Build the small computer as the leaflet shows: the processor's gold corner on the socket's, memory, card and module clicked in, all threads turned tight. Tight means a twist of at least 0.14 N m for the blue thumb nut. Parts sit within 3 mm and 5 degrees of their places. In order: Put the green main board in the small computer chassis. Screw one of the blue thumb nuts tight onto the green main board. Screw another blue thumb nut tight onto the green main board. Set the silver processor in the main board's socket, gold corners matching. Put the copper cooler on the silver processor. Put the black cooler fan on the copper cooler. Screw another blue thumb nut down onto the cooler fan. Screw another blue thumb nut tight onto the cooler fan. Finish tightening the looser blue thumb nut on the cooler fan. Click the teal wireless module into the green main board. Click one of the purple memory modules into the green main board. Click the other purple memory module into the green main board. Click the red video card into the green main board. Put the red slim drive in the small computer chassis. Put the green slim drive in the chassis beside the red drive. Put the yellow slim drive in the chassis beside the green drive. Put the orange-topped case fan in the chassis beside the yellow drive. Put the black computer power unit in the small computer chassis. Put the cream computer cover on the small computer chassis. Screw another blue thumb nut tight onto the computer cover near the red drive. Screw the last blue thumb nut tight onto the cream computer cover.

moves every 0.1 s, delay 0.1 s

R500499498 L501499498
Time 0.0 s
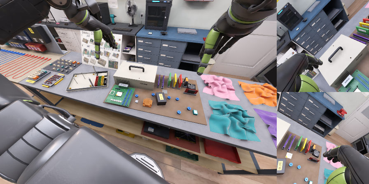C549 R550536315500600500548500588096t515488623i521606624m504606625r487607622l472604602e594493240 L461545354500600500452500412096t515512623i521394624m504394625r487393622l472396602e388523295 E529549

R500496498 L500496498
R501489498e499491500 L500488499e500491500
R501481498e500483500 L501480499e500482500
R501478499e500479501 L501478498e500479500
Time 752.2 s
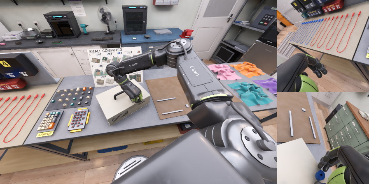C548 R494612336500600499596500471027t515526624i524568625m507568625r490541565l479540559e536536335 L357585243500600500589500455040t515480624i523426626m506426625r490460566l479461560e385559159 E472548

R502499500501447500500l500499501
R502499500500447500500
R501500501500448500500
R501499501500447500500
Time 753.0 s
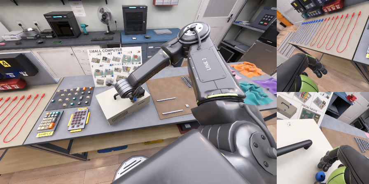C548 R493612336500600500524500597027t515526624i524568625m507568625r490540566l478539560e550526333 L357585244500600500589500455040t515480624i523426626m506426625r490460566l479461560e385559159 E472548

R500499499499448501500e561518495
R501500500500448501500e566525490
R501500500500448501500
R501499500500450501500
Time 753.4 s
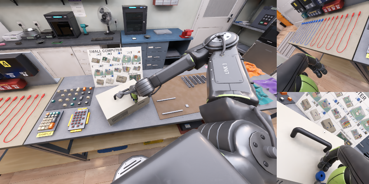C548 R492612336501600499447501585027t515526624i524568625m507568625r490540566l478539560e575533329 L357585244500600500589500455040t515480624i523426626m506426625r490460566l479461560e385559159 E472548

R500498500500457501500e533508485
R500499500500464501500e525512489
R500499501500476501500
hold
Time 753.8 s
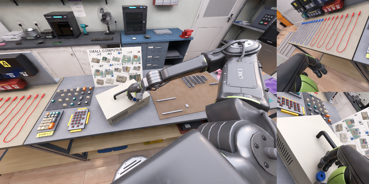C548 R492612336501600500410501545027t515526624i524568625m507568625r490540566l478539560e585536325 L357585244500600500589500455040t515480624i523426626m506426625r490460566l479461560e385559159 E472548

hold
hold
R502499500t500505500i500495500m500495500e504505499
R502499500500501500500e505507499
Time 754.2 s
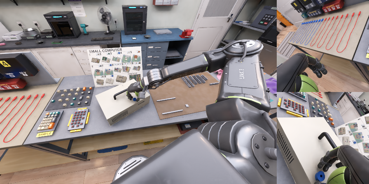C548 R492611336500600500410500544025t515526625i524567625m507567625r490540566l478539560e586537324 L357585244500600500589500455040t515480624i523426626m506426625r490460566l479461560e385559159 E472548

R502499500500502500500t500501500i500495500m500495500e501506500
R501499500t500499500i500495500m500495500e502505500
R500500500500501501500i500495500m500495500
R500500500500502500500i500495500m500495500
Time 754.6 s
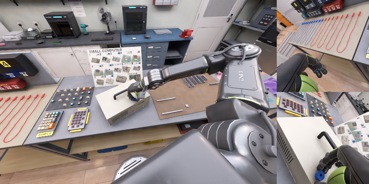C548 R492612336500600500411500545018t515527625i524560626m507560625r490540566l478539560e587539324 L357585244500600500589500455040t515480624i523426626m506426625r490460566l479461560e385559159 E472548

R501499499i500494500m500495500
R501499499500503500500i500499500m500495500
R502500499500514500500t500506499i499497499m499498499
R502500499500527500500t501514497i498495498m499496498r500501498l501501498
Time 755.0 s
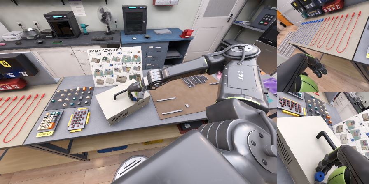C548 R492612336500600500416501555016t515526625i524558626m507558626r490540566l478539560e586540325 L357585244500600500589500455040t515480624i523426626m506426625r490460566l479461560e385559159 E472548

R502500499500540500500t502519495i498492497m499493496r500500497
R502499500500548500500t503518494i498491496m500491495r500500497l501500497
R502499500500552500500t503517495i498490496r500500497l501500497
R501499500500553500500t503516495r500500497
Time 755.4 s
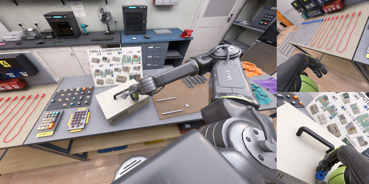C548 R493612336500600499471501596012t514530624i524557625m507557625r490540562l479539557e572542332 L357585244500600500589500455040t515480624i523426626m506426625r490460566l479461560e385559159 E472548

R501499500500553500500m499492496r500500497l500500498
R502499499500553499500r500500497l500500498e445498510
R502499499500553499500e447481505
R502499499500552499500t504517495r500501497l500501498e451470499
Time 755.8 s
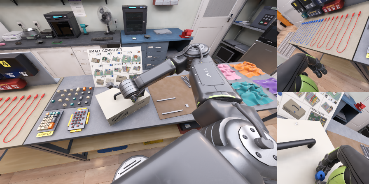C548 R493612336500600499548501588012t514529624i524557625m506557625r490540559l479540554e550540336 L357585244500600500589500455040t515480624i523426626m506426625r490460566l479461560e385559159 E472548

R502498499500553499500e459474496
R502498500500554500500e468482495
R501498500500554500500r500501499l500501498e479493497
R501498500500553500500
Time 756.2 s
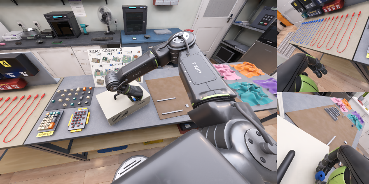C548 R494612336501600500597499526012t514529624i524557625m506557625r490541557l478541552e536533335 L357585244500600500589500455040t515480624i523426626m506426625r490460566l479461560e385559159 E472548

R501499500500554501500
R501498500500553501500t505517495r499501499e504509502
R501498500500553501500
R500499500500553501500
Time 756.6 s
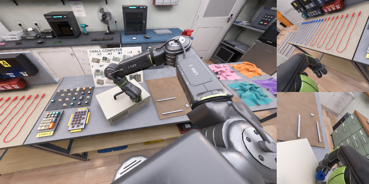C548 R494612335501600500586499448012t514529624i524557625m506557625r490542556l478541551e537537336 L357585244500600500589500455040t515480624i523426626m506426625r490460566l479461560e385559159 E472548

R500498500500553501500e522505502
R500498501500554502500
R501498501500554502500
R501498501500553501500
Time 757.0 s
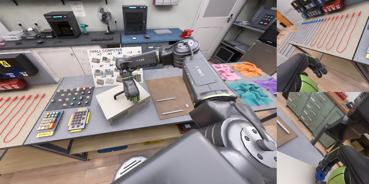C548 R493612335501600500522500402012t514530624i524557625m506557625r490542556l478541551e549540336 L357585243500600500589500455040t515480624i523426626m506426625r490460566l479461560e385559159 E472548

R501498501500553501500
R501498501501553502500
R501498502501553502500
R501498502500553501500
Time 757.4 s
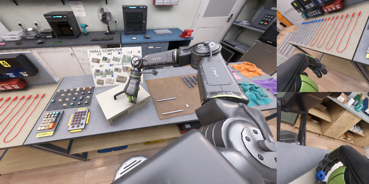C548 R493612335502600500445501417012t514530624i524557625m506557625r490542556l478541551e568540333 L357585243500600500589500455040t515480624i523426626m506426625r490460566l479461560e385559158 E472548

R501498502500547501500
R501498501501539502500
R502498501501523502500
hold
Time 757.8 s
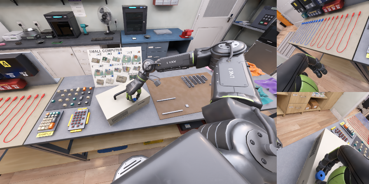C548 R492612335501600499409501458012t514530624i524557625m506557625r490542556l478541551e579537328 L357585243500600500589500455040t515480624i523426626m506426625r490460566l479461560e385559159 E472548

hold
hold
R501498500t503508498i499495498m500496498
R501498500500497501500t499500500i500499500m500499500
R501498500500485501500t500498500i500502500m500502500
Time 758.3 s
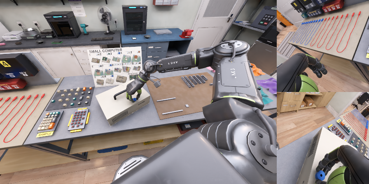C548 R493612335501600499409500458013t514529624i524557625m506558625r490542556l478541551e579538328 L357585243500600500589500455040t515480624i523426626m506426625r490460566l479461560e385559159 E472548

R502498500501473500500t500496500i500504500m500504500
R502499499501460500500t500494500i500511500m500509500r500499502l500499501
R501499499500451500500t501496500i500510499m500510499r501497503l501498505e459504515
R501499499499448500500t501500500i499506500m500507500r500499506l501498505
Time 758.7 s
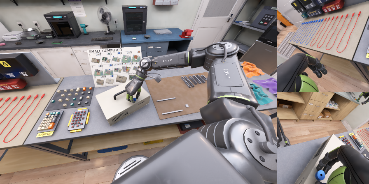C548 R493612335500600500439500421026t514524624i525566626m506565625r490541557l478541551e568540333 L357585243500600500589500455040t515480624i523426626m506426625r490460566l479461560e385559159 E472548

R501499499500448500500i499501500m500502500r500499504l501498504
R502500499501447500500i499499500m500499500r500500503l500500504
R502499499500447499500t500501500r500500502
R502499500500447499500i500499500r500500502l500501503e459497502
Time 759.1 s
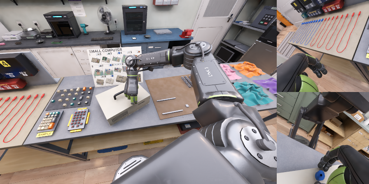C548 R493612335500600499515499401028t515525624i524568625m506569625r490540562l478539557e549541336 L357585243500600500589500455040t515480624i523426626m506426625r490460566l479461560e385559159 E472548

R502499500501447500500r500500502
R502499501501447500500r500500502
R502499501501447500500r500500502e478492498
R502500501501447500500e482483496
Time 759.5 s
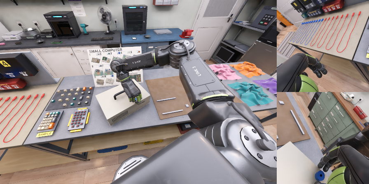C548 R494611335500600499582499443027t515525624i524568625m506568625r490540565l478539560e538538336 L357585243500600500589500455040t515480624i523426626m506426625r490460566l479461560e385559159 E472548

R502500501501447500500e484476494
R502499500501447499500
R501498500500448500500
R501499501500448500500
